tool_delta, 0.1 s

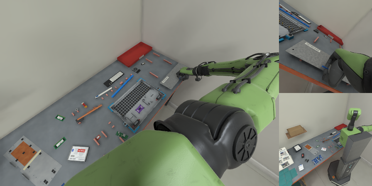R 331 615 506, -6 100 6, -67 -9 73, 0, tips 17 41 106, 19 53 108, 7 45 63, -10 44 56. Base. Camera 640, 0 86 51, 100 0 0

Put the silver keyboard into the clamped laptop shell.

R499503473t504520485i505481485m500500501r500500500 B500500500
